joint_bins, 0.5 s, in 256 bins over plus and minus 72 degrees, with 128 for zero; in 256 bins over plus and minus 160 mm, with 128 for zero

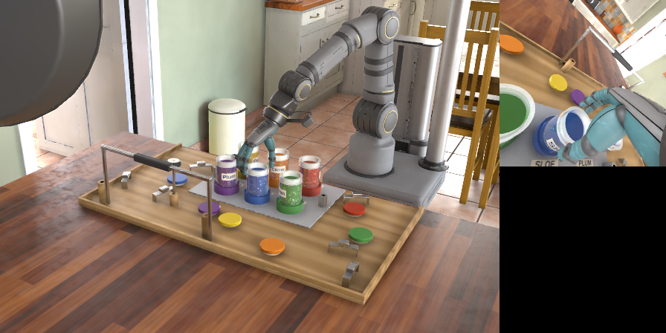R joints 17 -2 -5 120 -13 26 18, 451 -159 105, 0 0 -100, 87 -50 0, 66, tips 13 0 105, 21 79 105, 5 78 105. Torso joints 534. Base. Camera 1581 474 705, -78 -46 -42, -51 86 2

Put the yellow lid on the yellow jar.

126 161 132 88 138 134 117 209 128 129 128 128 127 128 128 127 128 128 128 128 128
